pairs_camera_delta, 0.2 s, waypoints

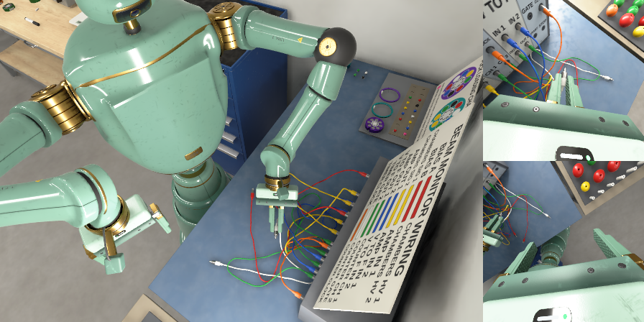R -204 165 629, 11 56 82, -83 51 -23, 110. L 98 186 887, 1 97 26, -98 -4 17, 10. Base. Camera 993, -11 -56 -82

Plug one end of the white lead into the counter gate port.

R: position x=+0 y=+0 z=+0 | L: position x=+17 y=-4 z=-3 rotation rx=-1.5 ry=-5.1 rz=-7.9 grip=-10
